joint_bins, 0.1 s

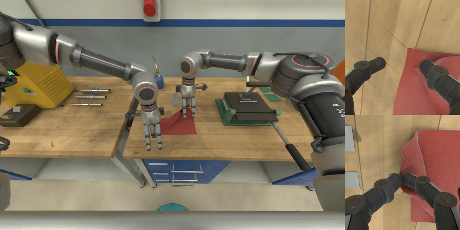R joints 98 19 -103 74 -80 82 45, 598 -73 77, 0 0 -100, -99 -14 0, 0, tips 0 -10 146, 23 78 145, 0 7 148, -23 78 145. L joints 117 22 -125 109 -71 61 82, 442 88 72, 0 0 -100, 99 14 0, 40, tips 0 30 145, 23 -100 132, 0 -28 147, -23 -100 132. Torso joints 672. Base. Head 0 48. Camera 129 0 521, 67 0 -74, 0 -100 0

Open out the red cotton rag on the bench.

124 124 127 118 127 126 122 0 128 128 128 128 128 128 128 128 128 128 128 128 128 128 128 129 128 128 129 82 128 128 128 128 128 128 128 128 128 128 128 128 128 128 128 128 128 128
